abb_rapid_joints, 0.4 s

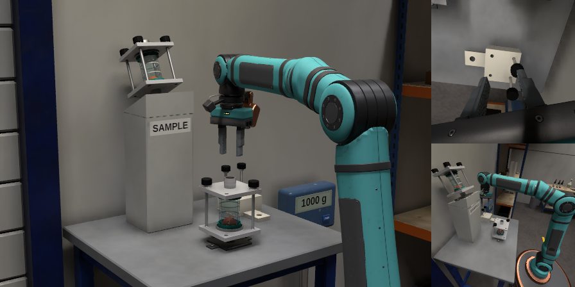R joints -10 6 84 0 90 58, 711 110 180, 0 0 -100, 75 66 0, 43. Camera -888 584 529, 95 -25 -19, -26 -97 1
MoveAbsJ [-9.6,6.1,84.3,-0.1,89.6,58.2], vmax, fine, tool0;
g_MoveTo 42.5;

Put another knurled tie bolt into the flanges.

MoveAbsJ [-9.9,8.5,82.8,-0.1,88.1,43.4], vmax, fine, tool0;
